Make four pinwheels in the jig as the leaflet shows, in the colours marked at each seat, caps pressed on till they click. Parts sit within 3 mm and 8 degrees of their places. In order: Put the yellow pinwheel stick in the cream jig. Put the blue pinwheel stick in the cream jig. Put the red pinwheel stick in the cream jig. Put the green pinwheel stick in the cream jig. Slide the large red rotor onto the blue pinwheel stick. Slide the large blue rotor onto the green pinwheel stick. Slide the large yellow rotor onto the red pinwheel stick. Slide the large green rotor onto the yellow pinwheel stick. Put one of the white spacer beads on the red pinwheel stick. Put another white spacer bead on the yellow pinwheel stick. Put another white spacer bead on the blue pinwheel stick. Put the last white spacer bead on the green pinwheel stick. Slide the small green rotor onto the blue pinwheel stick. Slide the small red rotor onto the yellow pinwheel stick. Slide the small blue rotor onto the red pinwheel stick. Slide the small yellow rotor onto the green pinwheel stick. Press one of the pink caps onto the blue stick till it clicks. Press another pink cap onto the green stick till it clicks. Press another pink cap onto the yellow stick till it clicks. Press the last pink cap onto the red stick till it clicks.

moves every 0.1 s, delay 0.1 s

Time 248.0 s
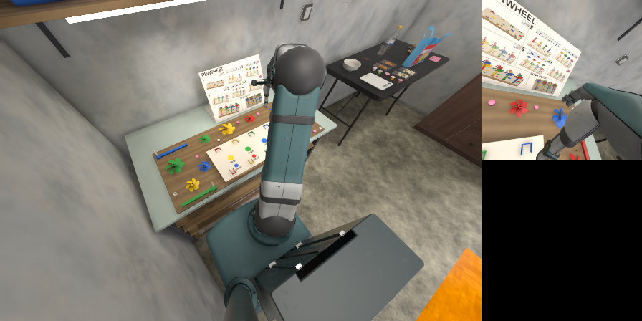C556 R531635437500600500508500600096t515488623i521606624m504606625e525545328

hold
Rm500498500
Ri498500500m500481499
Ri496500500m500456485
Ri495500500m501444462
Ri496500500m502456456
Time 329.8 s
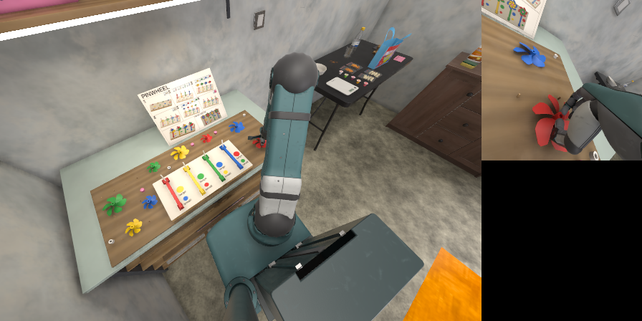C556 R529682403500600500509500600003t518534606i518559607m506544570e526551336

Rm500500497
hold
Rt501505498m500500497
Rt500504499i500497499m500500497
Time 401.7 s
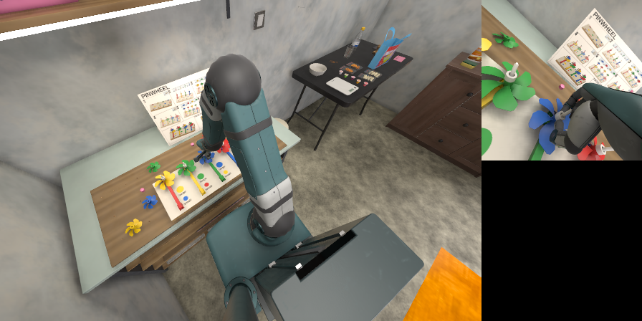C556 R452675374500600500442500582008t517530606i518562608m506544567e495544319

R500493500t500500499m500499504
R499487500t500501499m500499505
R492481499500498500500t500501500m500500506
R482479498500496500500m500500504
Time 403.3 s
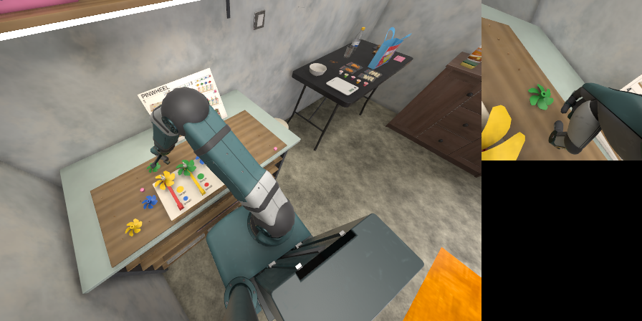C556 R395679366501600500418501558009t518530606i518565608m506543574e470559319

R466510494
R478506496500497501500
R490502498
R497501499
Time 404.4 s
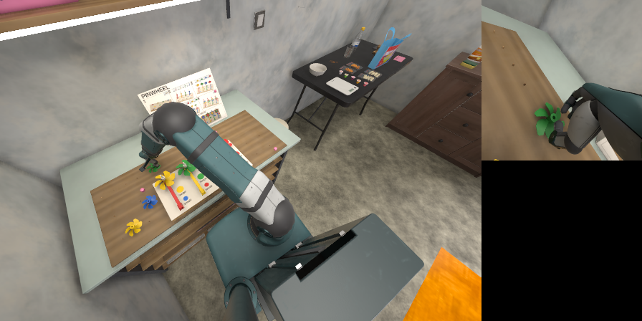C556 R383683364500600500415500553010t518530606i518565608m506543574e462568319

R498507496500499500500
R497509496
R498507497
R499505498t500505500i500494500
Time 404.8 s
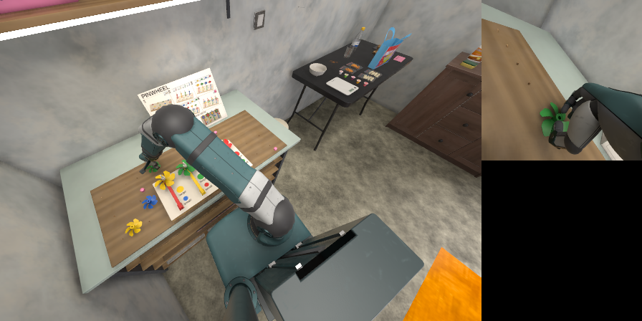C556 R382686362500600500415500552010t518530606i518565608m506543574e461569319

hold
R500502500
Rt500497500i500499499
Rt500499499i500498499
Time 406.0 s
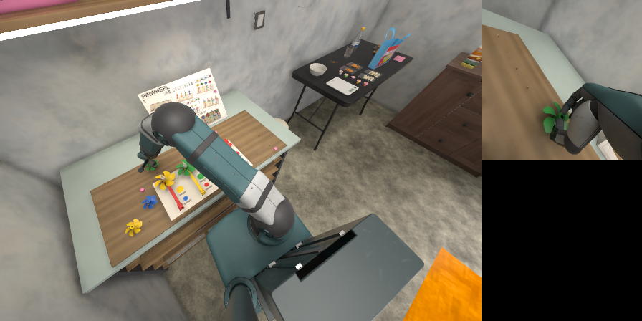C556 R382681362500600500415500552003t518533606i518559607m507543568e462567318

hold
Rm500500497
R501499500
R507497502
R515494505500502500500m500501499
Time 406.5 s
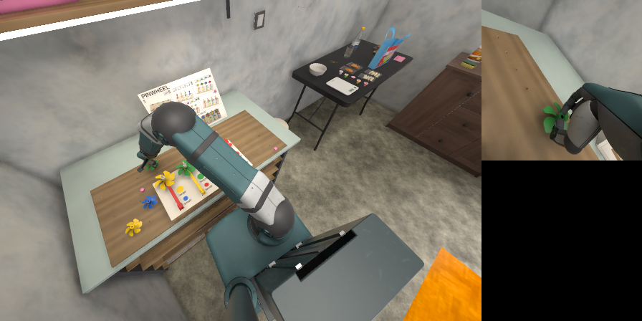C556 R382681362500600500415500552003t518534606i518559607m507544564e462566318

R528490509500504500500
R540486513500506500500
R548484515500508500500
R551483516500508500500
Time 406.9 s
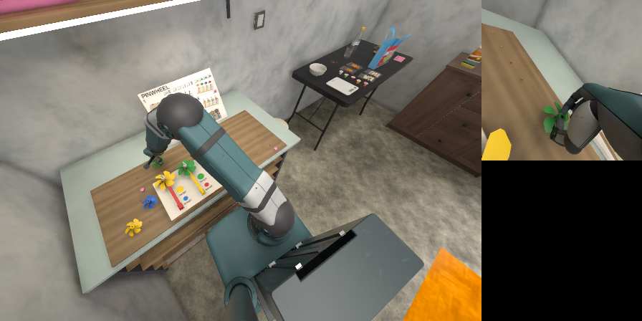C556 R393677366500600500417500557003t518534606i518559607m507544563e468560318

R552484517500509499500
R553485518500509499500
R554486518500510499500
R554486518500510499500
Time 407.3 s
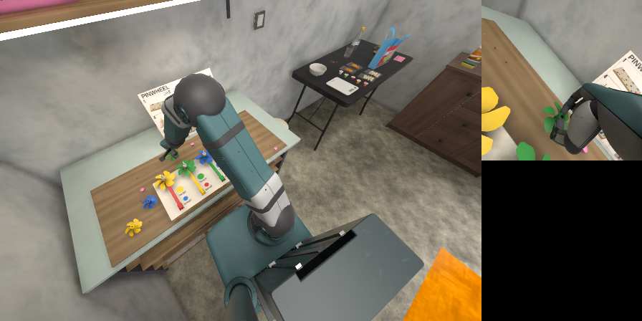C556 R413670372499600500425499566003t518534606i518559607m507544563e480551318

R554487518500511499500
R554488518500511499500
R555489519500512499500
R555490519500512499500
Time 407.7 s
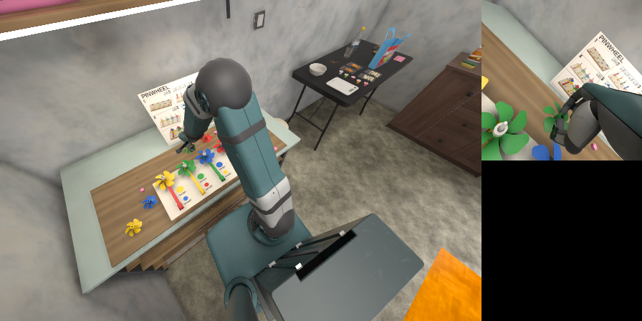C556 R435665379499600500436499577003t518534606i518559607m507544563e492544316

R556494519500512499500
R556497519500513499500
R554498518500513499500
R551499517500512499500
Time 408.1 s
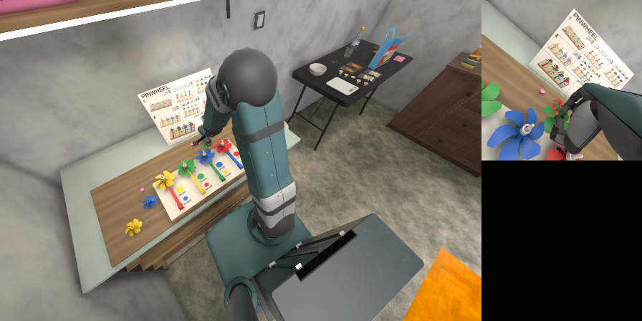C556 R457662386499600500451500587003t518534606i518559608m507544563e502540315

R539500513500509499500
R526501509500506499500
R514501505
hold
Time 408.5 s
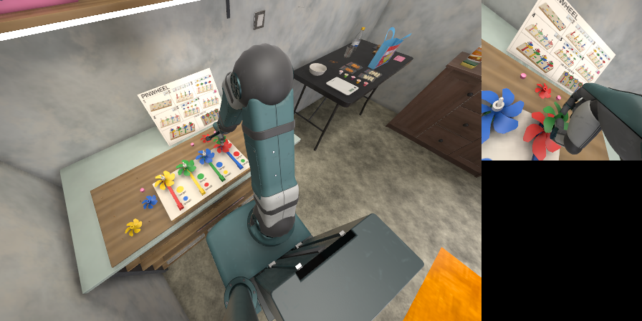C556 R472662390500600500462500593003t518534606i518559608m507544563e507540316

hold
R501500501
hold
hold
hold
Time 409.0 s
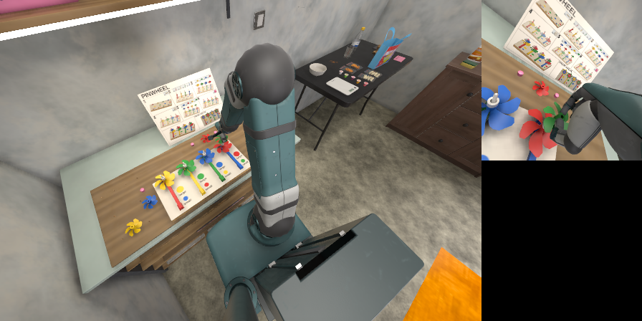C556 R474662391500600500463500593003t518534606i518559608m507544563e508540316

R501502500
R501505500
R501511500
R500516501t499504499m500501499
R500516501
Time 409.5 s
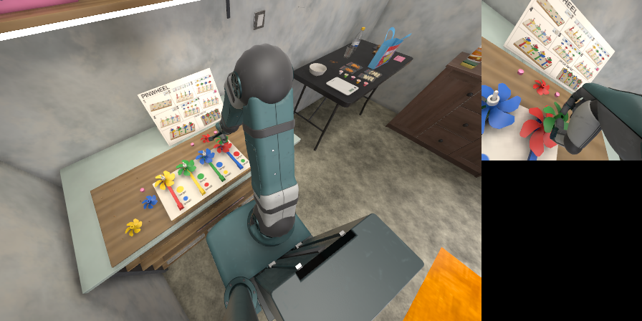C556 R474664391500600500463500593003t518534606i518559608m507544563e507540318

R500512500
R500507499
hold
hold
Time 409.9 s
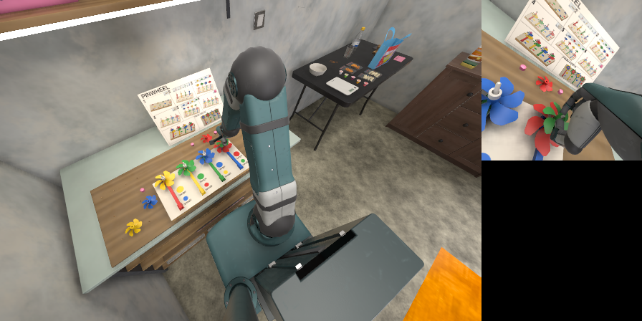C556 R474670391500600500463500593004t518533606i518559608m507545562e505543322

hold
Rt500502499i501496498
R500501500t501500500i500499500
Rt500498500i500502500
Rt499495502i499504500
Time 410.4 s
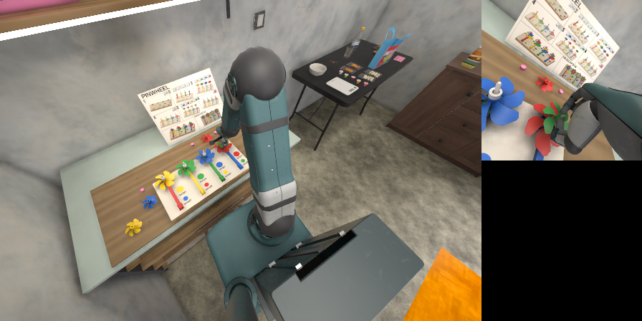C556 R474670391500600500463500593004t518533606i518559608m507545562e505543322

Rt499495502
R500500501t500497501
R500495501t500498499i500502500
R499489502
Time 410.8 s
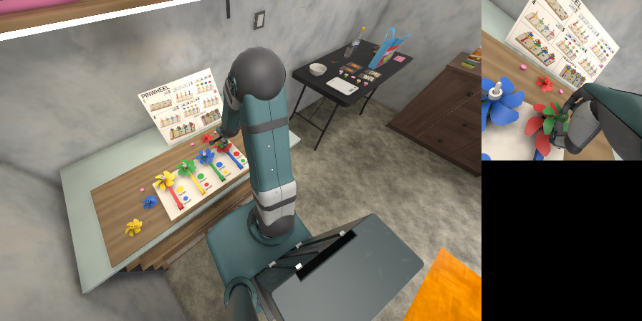C556 R474670391500600500463500593010t517529607i518563608m507545562e505543322

R492485507500499500500t500500499m500499503
R484487514500498500500m500498507
R474498523500497500500m500498508
R467509529500496500500m500499507
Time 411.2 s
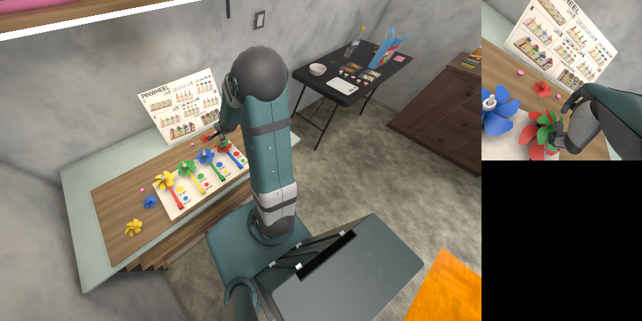C556 R471665394500600500462500592010t518529606i518564608m507544565e505542320

R465519530500496500500m500500505
R466526529501496500500m500500504
R469531526501497501500
R473532522501497501500
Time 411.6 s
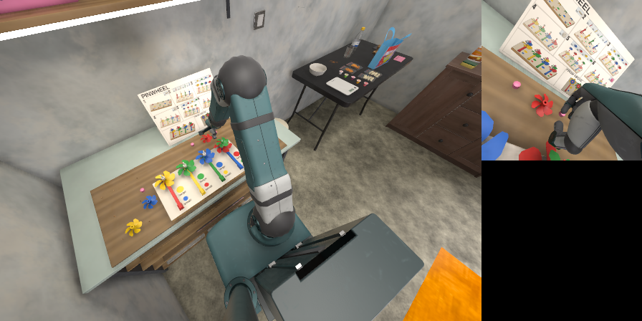C556 R457671406501600499456501590009t518529606i518564608m507543573e497551331

R480526516
R488516510
R494507504
R498502501
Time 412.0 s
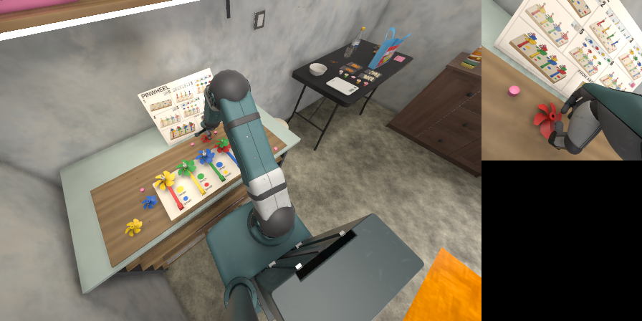C556 R449682414500600500454500589009t518529606i518564608m507543574e491562340

hold
hold
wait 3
R499502499
R498504498500499500500
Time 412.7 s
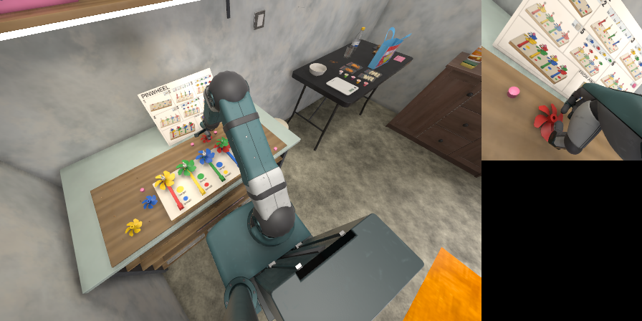C556 R448683414500600500454500589009t518529606i518564608m507543574e491562340

R497507498
R496509498500499500500
R497508499
R499505499t500505500i500495500
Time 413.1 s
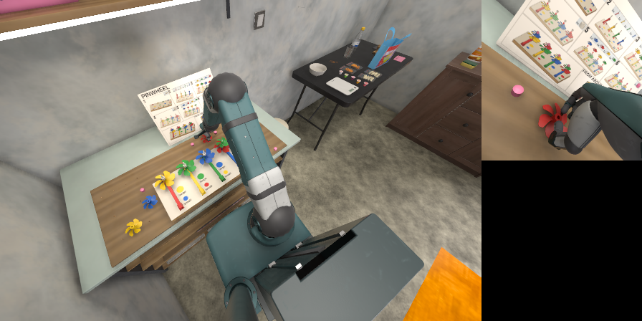C556 R447685413500600500453500588009t518529606i518564608m507543574e490564341

R500502500
R500501500
R500501500i501495500
Rt500499499i500499499
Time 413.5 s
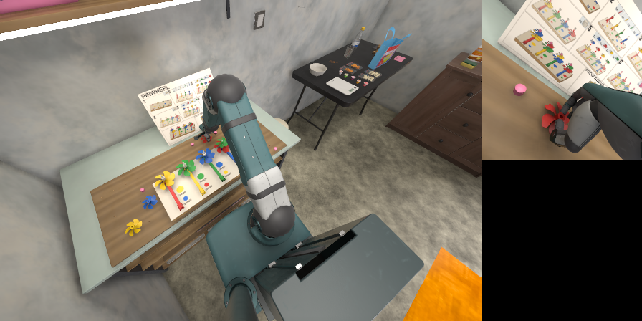C556 R447687413500600500453500588004t518533606i518560608m507543574e489565342

Rt500501498i500497498m500500498
R500500500t501504497i501496497m500500497
R500495500t501503499i501497499m500500497
R500489500t501504499i501496499m500500497
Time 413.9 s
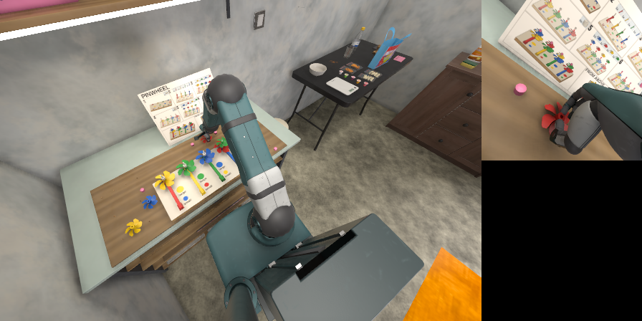C556 R447687413500600500453500588003t518533605i518559607m507543573e489565341

R500485500t500503499i501495498m500500497
R500486500t500504499m500500497
R500491500i501494498m500500497
Rm500500497
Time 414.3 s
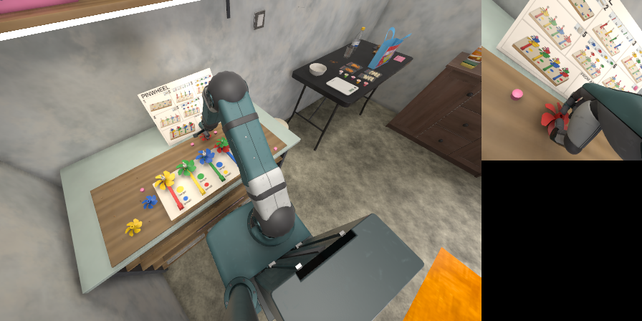C556 R446682413500600500453499588002t518534606i519559608m507543569e490562339

Rm500500497
Rt500505498m500500497
R500499499
R498497494500499500500
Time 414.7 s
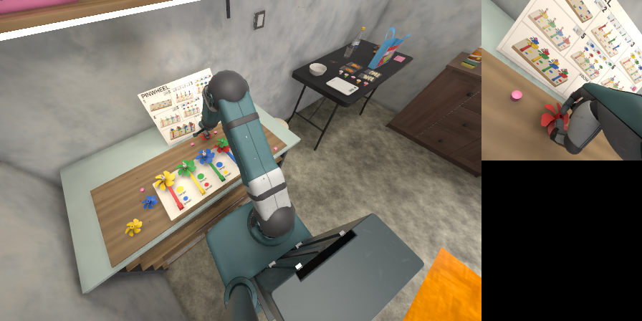C556 R447681413500600500453500588002t518533606i519559608m507543565e490561339

R496493486500498500500m500501498
R492486474500496500500
R489481463500494500500
R486478455499493500500
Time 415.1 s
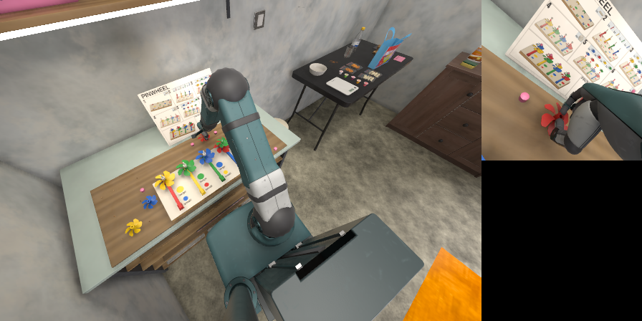C556 R445678407500600500450499587003t518533606i519559608m507544563e491557335

R485478452499492500500
R484480451499491500500
R483482450499491500500
R482483448499490500500
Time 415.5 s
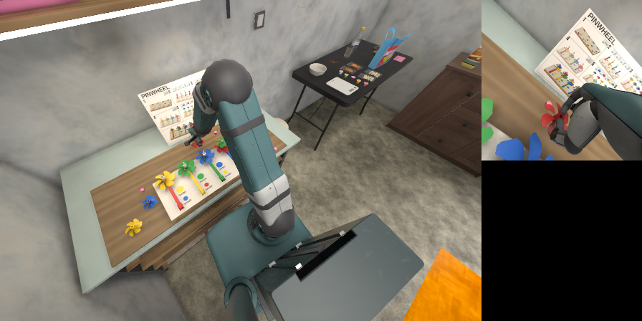C556 R439669388500600501441499581003t518533606i519559608m507544563e492548323

R482484448499490500500
R483488449499490500500
R484492453499490500500
R487496464499492500500
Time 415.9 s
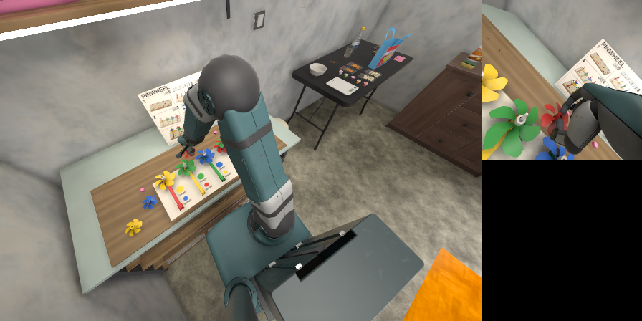C556 R433663368500600500430500572003t518533606i519559608m507544563e494541310

R491499476499495500500
R494500488
hold
R499500498
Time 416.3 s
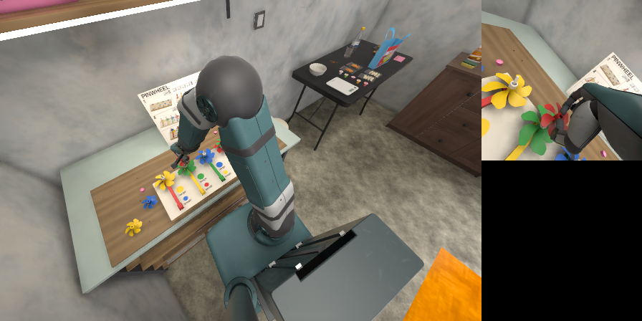C556 R430662357500600500425500566003t518533606i519559608m507544563e494539306

hold
hold
hold
hold
R500502500
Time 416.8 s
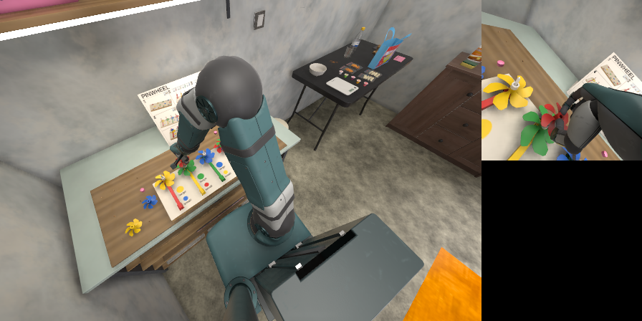C556 R429662357500600500425500566003t518533606i519559608m507544563e494539305

R500505500
R500511499
R500517499
R500516500
